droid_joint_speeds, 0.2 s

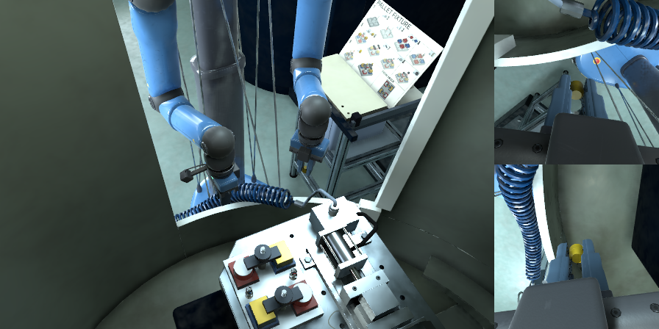R joints -5 -16 129 0 -113 -86, 321 -195 377, 0 0 -100, 100 2 0, 16. L joints -31 -7 121 0 -113 -24, 340 59 377, 1 0 -100, -82 -57 -1, 16. Torso joints 806. Base. Camera 882 -410 1252, -56 29 -78, 46 89 0

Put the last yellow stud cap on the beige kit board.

[-0.03, -0.03, 0.04, 0.00, 0.00, 0.03, 0.93, -0.01, -0.03, 0.03, 0.00, 0.00, 0.01, 0.93, 0.000, -0.022, 0.035, 0.19]
